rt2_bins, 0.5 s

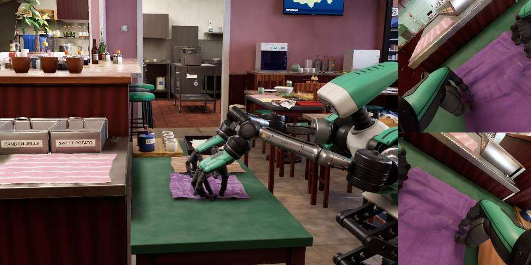R 738 47 15, 3 10 -99, 99 -12 2, 38, tips 16 14 124, 20 40 122, 4 93 125, -12 64 122, -28 89 109. L 753 230 16, 2 -8 -100, -99 11 -3, 29, tips 15 -12 125, 20 -43 123, 4 -69 124, -12 -55 122, -28 -89 109. Base. Camera 962 1507 432, -13 -97 -18, -99 13 2

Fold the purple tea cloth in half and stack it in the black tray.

0 128 128 128 128 128 128 255 129 144 122 127 122 125 128 116 127 128 118 127 129 126 128 128 128 128 128 128 128 255 129 113 122 127 134 125 128 139 126 128 134 128 128 129 129 128 128 128
